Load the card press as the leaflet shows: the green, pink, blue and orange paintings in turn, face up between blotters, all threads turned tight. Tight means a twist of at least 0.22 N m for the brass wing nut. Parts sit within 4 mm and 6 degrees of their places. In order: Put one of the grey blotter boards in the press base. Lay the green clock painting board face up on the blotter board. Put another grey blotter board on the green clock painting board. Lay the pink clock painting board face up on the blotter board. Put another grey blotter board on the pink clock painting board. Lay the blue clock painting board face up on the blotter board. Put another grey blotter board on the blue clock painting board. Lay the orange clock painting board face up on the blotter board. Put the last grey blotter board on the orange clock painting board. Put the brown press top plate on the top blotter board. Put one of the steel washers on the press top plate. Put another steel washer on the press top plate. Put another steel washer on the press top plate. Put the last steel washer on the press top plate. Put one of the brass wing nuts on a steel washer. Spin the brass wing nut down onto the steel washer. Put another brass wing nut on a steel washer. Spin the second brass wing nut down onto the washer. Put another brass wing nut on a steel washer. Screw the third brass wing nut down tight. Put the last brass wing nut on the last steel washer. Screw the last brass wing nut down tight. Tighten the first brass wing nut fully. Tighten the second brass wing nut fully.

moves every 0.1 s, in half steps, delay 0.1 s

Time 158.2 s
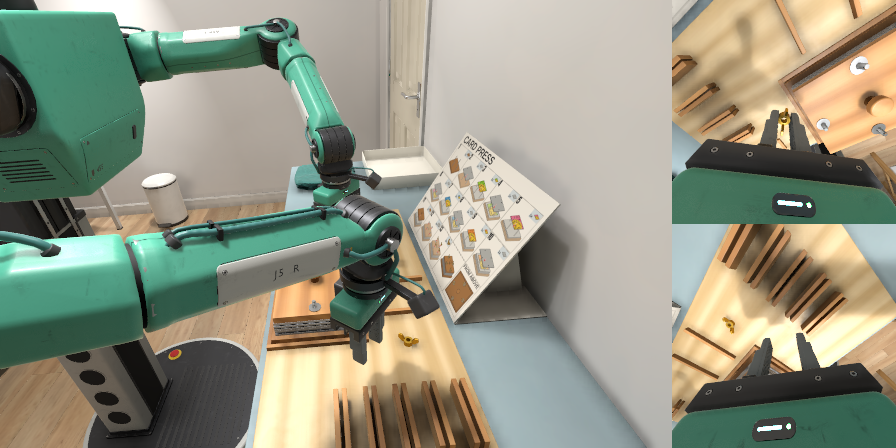C531 R505613336500600501446501416036e429535288 L495612421500600500449500414016e462514497

R510500483498484500500 L499492389500410500500
R502498496 L496498395500418500500
L496500413500434500500
L498500440500452498500
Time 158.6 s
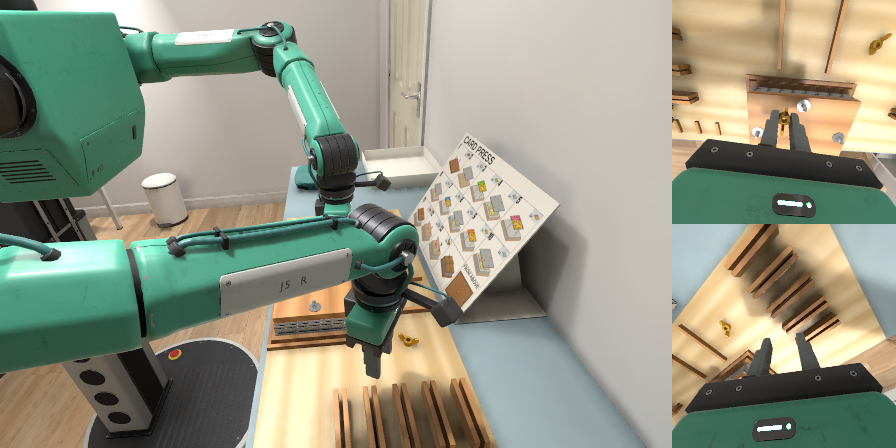C531 R507613333500600500453500412036e429535288 L495611401500600501500501400016e462516481

L499498468500472498500
L499498490
L498498500498498500500
hold
